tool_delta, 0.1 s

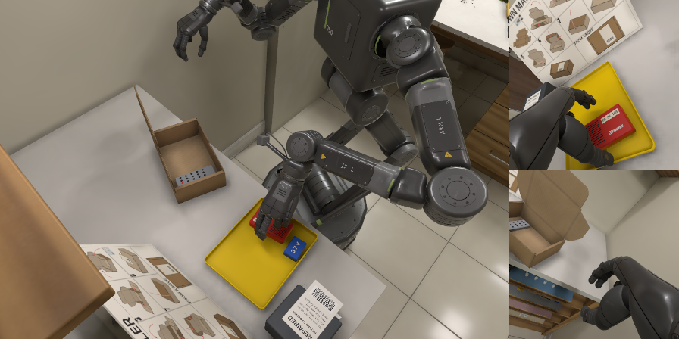R -189 659 919, -16 98 -14, -78 -21 -59, 41, tips 15 19 124, 24 75 125, 6 75 125, -10 40 66, -21 39 59. L 51 781 408, 0 100 0, 54 0 84, 88, tips 15 5 124, 24 -98 126, 7 -98 126, -10 -40 66, -22 -39 60. Base. Camera 1664, 1 81 58, 100 -1 0

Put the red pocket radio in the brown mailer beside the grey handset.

R500500500500500500499t500501500i500500500m500500499r500500499l500500500 L501500500500500499501t500500501m500500500r500500500l500500500 B500500500
